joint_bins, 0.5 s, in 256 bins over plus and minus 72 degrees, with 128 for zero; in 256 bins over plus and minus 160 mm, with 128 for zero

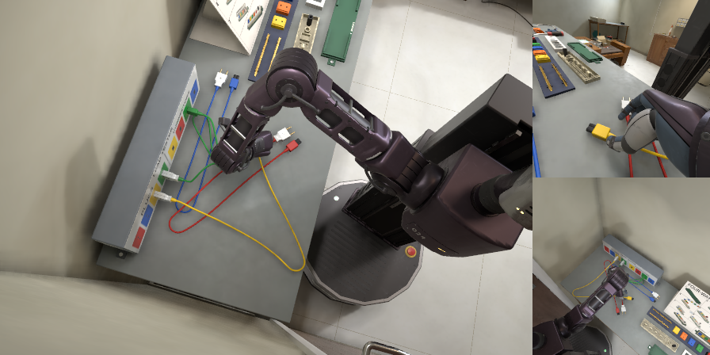R joints -8 122 -49 110 -63 76 44, 115 -500 870, -31 -39 -87, -75 66 -4, 19, tips 13 18 104, 13 62 105, 5 36 62, -8 34 55, -18 33 50. Torso joints 589. Base. Camera 474 -284 1915, -26 -11 -96, -59 80 6

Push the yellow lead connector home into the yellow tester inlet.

92 126 144 109 142 132 103 59 128 128 128 128 128 128 128 128 128 128 128 128 128 128 128 128 128 128 128
